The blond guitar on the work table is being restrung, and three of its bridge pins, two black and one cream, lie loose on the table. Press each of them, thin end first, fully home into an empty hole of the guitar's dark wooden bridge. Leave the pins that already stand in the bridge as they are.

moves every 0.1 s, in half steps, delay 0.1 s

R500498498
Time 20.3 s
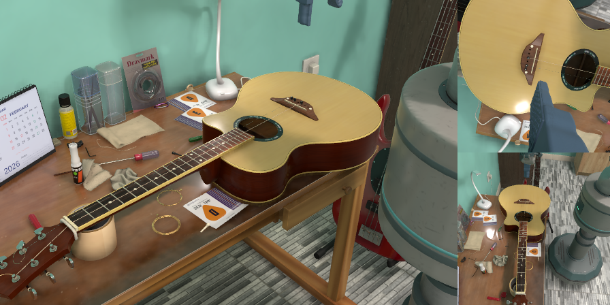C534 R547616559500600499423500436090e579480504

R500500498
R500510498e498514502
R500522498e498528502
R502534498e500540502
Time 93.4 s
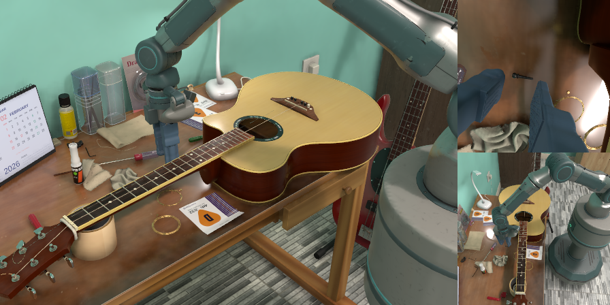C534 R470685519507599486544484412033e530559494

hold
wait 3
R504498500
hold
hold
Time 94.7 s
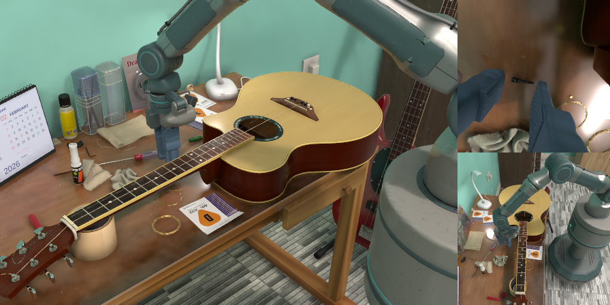C534 R471688519507599486544484411033e530560494

R506526496500498500500
R504522498
R502514498
R502506500
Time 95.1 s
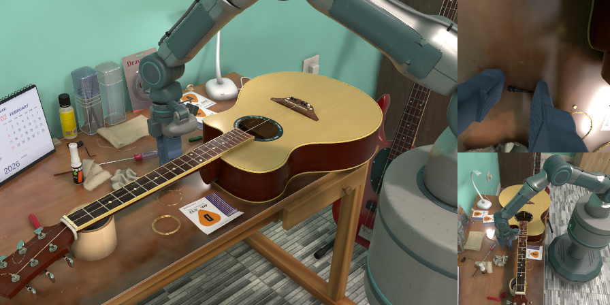C534 R472693518507599486544484412033e529563495

R502504498
hold
hold
R502504498498500500494
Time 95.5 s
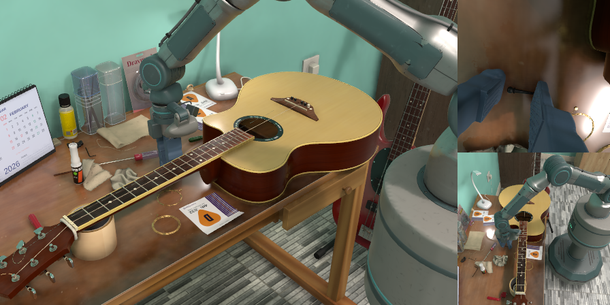C534 R472694518507599487544485412033e528563495

hold
hold
hold
R502500498498500500497
hold
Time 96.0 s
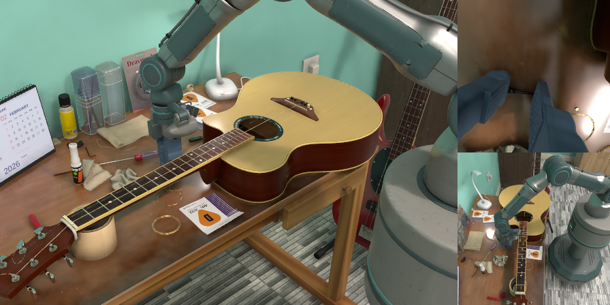C534 R472694518507599487544485412028e528563495

hold
R502500498500500500496
R502500498500500500508
hold
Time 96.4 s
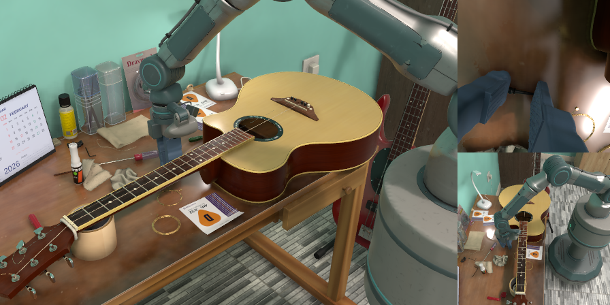C534 R472694518507599486544485412027e528563495

hold
hold
hold
R502476498
R502448498498500500500
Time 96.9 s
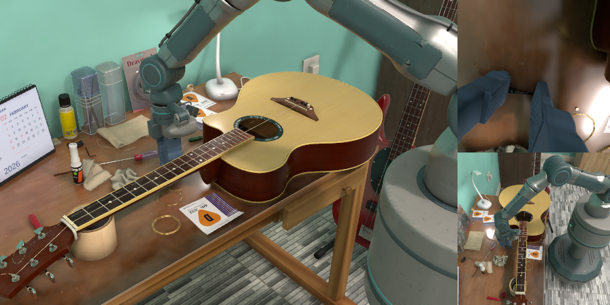C534 R472694518507599487544485411027e528563495

R502414500500506500500
R504396500502516498500
R504392498504538496500
R504402502507558492500
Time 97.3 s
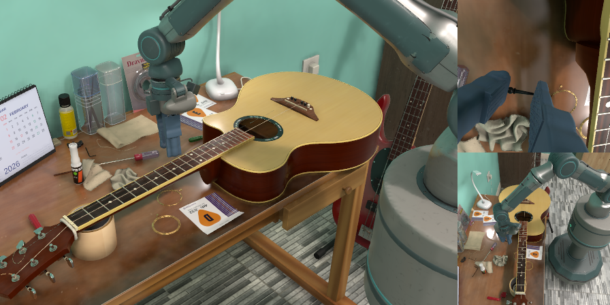C534 R472676518506599487536485408027e533554492

R511416515509572493500
R518428529509578493500
R529448544510580495500
R534468557510582495500
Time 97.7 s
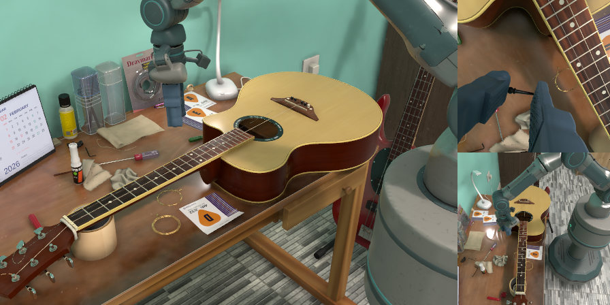C534 R474659522505599490484491402027e540543490

R537482563510584495500
R539490563510584497500
R538496561510584497500
R536496559510586497500
